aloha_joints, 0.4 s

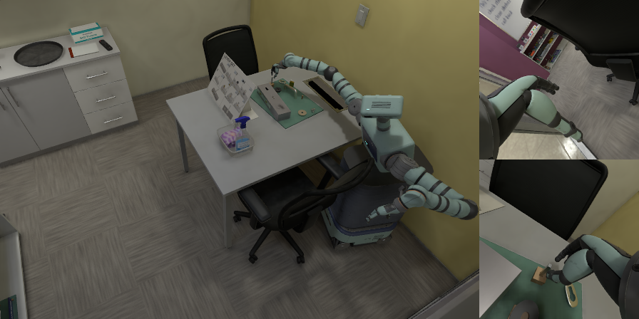R joints 57 101 -47 46 106 -61 67, 511 -795 100, 24 6 -97, 25 -97 0, 12, tips 12 22 105, 12 57 105, 5 37 62. L joints -49 65 94 133 127 -88 39, 326 455 175, 0 0 -100, -100 0 0, 81, tips 13 10 103, 18 -89 104, 3 -89 105. Torso joints 83. Base. Camera 1088 1104 1440, -12 -65 -75, -99 16 2
[-0.863, 1.134, 1.638, 2.328, 2.216, -1.527, 0.679, 1.00, 0.013, 0.010, 0.103, 0.018, -0.089, 0.104, 0.003, -0.089, 0.105, 0.988, 1.757, -0.813, 0.795, 1.850, -1.071, 1.173, 0.15, 0.012, 0.022, 0.105, 0.012, 0.057, 0.105, 0.005, 0.037, 0.062, 0.083, 0.000, 0.000, 0.000]

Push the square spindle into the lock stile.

[-0.863, 1.132, 1.638, 2.328, 2.217, -1.528, 0.678, 1.00, 0.013, 0.010, 0.103, 0.018, -0.089, 0.104, 0.003, -0.089, 0.105, 0.967, 1.717, -0.818, 0.780, 1.818, -1.015, 1.176, 0.16, 0.012, 0.021, 0.105, 0.012, 0.057, 0.105, 0.005, 0.037, 0.062, 0.083, 0.000, 0.000, 0.000]
